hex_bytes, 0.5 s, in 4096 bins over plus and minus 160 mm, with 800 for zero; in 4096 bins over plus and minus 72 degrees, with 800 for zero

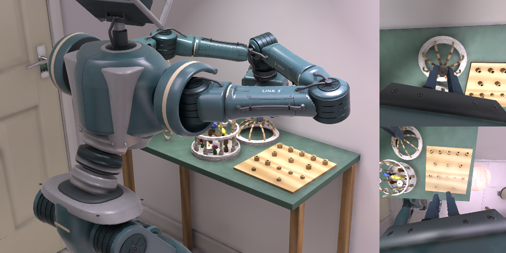R 195 656 1530, 10 97 20, 89 0 -46, 18. L 193 787 1807, 0 100 0, 53 0 -85, 23. Base. Camera 864, -2 41 91, 100 4 0

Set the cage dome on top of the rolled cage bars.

800800800800800800D677FD800336800800800CE0800800800
